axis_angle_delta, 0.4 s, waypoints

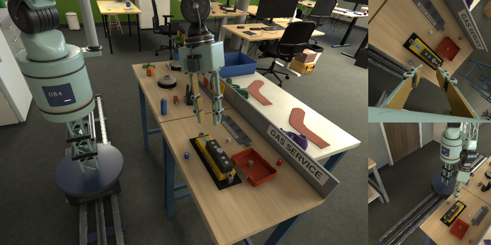R 708 531 217, 32 9 -94, 79 53 32, 50. Camera 1197 209 646, -71 33 -62, 38 92 5

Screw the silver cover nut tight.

position: -0.1 0.0 0.0; rotation: -0.49 -0.61 0.62 0.9
